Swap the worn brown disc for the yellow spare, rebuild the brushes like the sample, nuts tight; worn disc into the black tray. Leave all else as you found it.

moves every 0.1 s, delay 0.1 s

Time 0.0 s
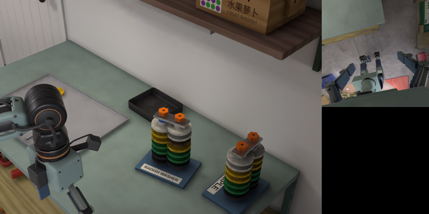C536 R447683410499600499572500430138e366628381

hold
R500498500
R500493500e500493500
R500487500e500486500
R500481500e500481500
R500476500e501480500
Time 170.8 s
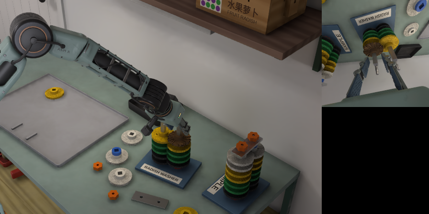C536 R511728539528582550413500549045e423619489

R500506500
R500503500
R500501500
hold
R500500500500500500460
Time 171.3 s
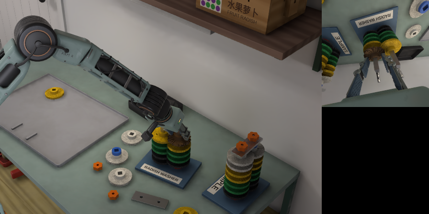C536 R511732538528582550413500549045e425620489

R500500500500500500460
R500500500500500500460
R500500500500500500460
hold
hold
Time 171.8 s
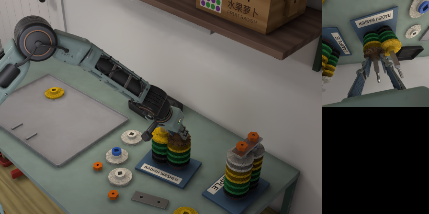C536 R511732538528582550413500549033e425620489

hold
hold
hold
hold
R500492500
R500482501
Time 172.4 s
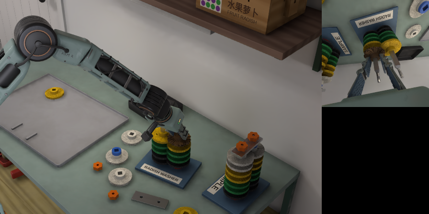C536 R511732538528582550413500549032e425620489

R500472501
R500467501
R500466500
R499466501
R500465501
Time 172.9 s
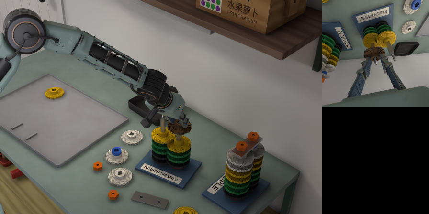C536 R511718538528582550413500549032e419615488

R499466503
R496470514
R492476528
R488487541
R485496549
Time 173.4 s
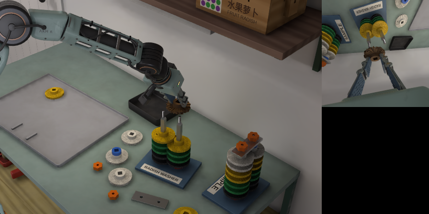C536 R510702544528582550413500549032e412610489

R484501552
R485504551
R485512548501499500500
R487523544
R490536532
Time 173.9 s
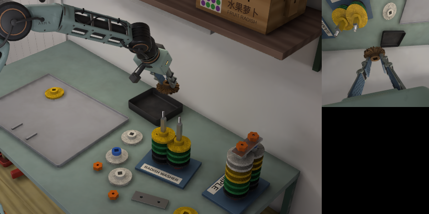C536 R502703571528582549413500549032e408615501

R494546519
R498552508
R499554506
R497548516
R494540529
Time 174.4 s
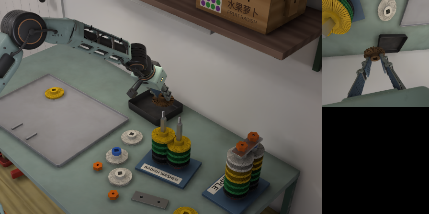C536 R499727581527582550412500548032e414626508

R491525541
R489512549500500499500
R488503554
R488502554
R490509549
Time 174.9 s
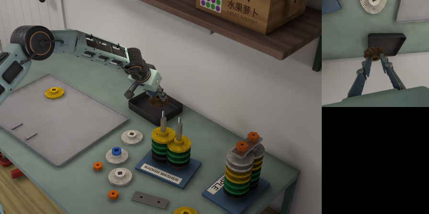C536 R494739604527582550412500548032e412642522

R491517542
R494524526
R498524510
R501518501
R502510499
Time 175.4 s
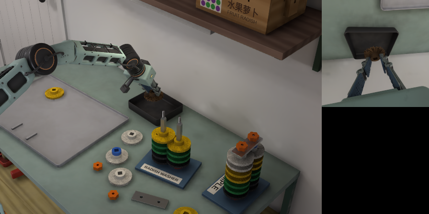C536 R490749621528582549413501549032e410661530

R501504499
R500502499
hold
hold
R500500500
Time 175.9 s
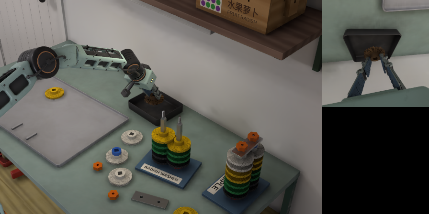C536 R491752621528582550413500549032e411663530

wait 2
R499510500
R499519500
R500525500
R501523500501499500500
R500518500
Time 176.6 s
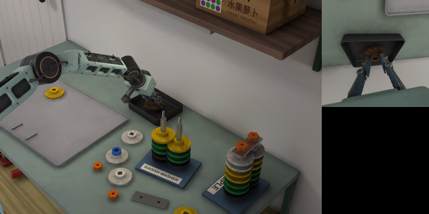C536 R491760621528582550413500549032e412667531

R500512500
R500505500
R500502500
hold
hold
R500501500500500500513
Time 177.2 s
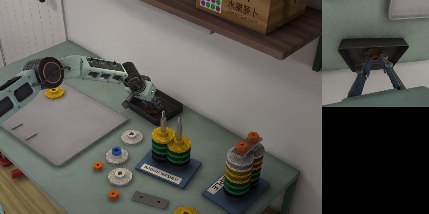C536 R491764621528582551412500548032e413671530

hold
hold
hold
R500500500
hold
hold
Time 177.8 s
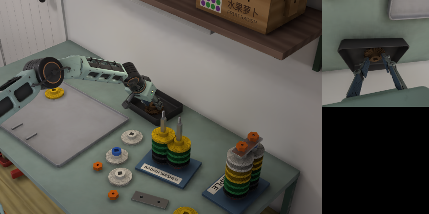C536 R491764621528582551412500548045e413671530

R500490500
R500479500499499500500
R497464501499496501500
R490456502498493501500
R477458506498492501500
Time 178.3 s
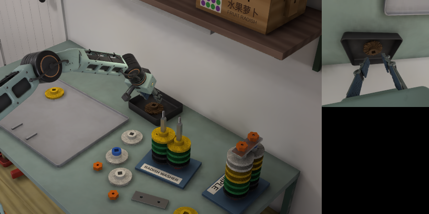C536 R490753622525582551410500545045e413666530

R462470510498492501500
R451484513498491501500e473476507
R447494513497491501500e472483508
R446500514497491501500
R446500514498491501500
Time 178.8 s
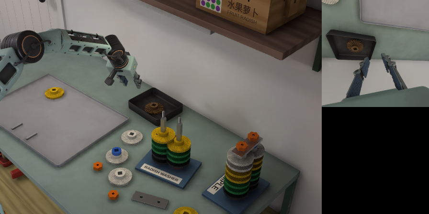C536 R467742627516585551404500530045e402651531

R445501514498491500500
R446500514497492500500
R444501514497491501500
R445500514498491501500
R445500514498491501500
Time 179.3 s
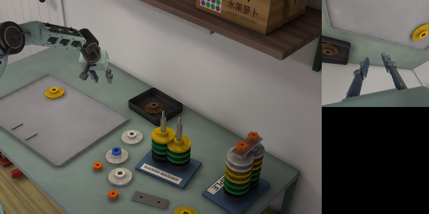C536 R437742635507587549401500513045e389645534

R445500514498491501500
R445500514497491500500
R446500513497491500500
R445501513498491500500
R445502514498491500500
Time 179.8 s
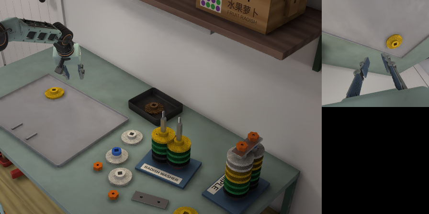C536 R408742642499589545400500497045e376645537

R448509513498491500500
R453518512498491500500
R469527508498493501500
R486529503499495501500
R498521500
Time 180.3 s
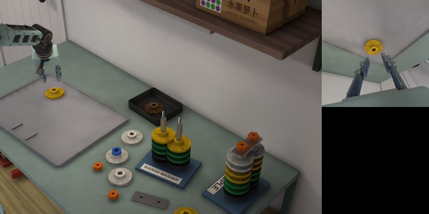C536 R385751648492591541402500482045e367654540

R500511500500499500500
R500505500
hold
R500501500
hold
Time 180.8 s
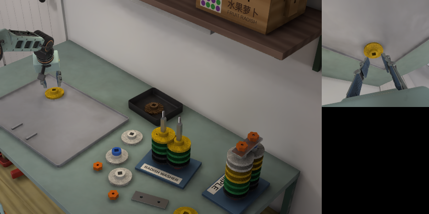C536 R385756648492591541402500481045e368658541

hold
hold
R501508503
R501515506
R501518505
R501514502501500500500
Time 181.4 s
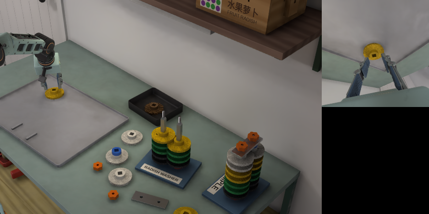C536 R385760649492591541402500481045e369662542

R501509500
R500504500
R500501500
hold
hold
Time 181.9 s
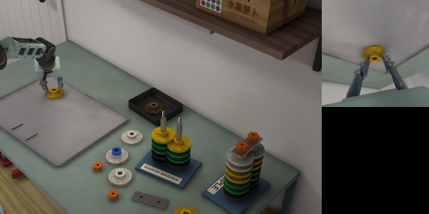C536 R385764649492591542402500481045e369665543

R500500500500500500460
R500500500500500500460
R500500500500500500460
R500500500500500500466
hold
hold
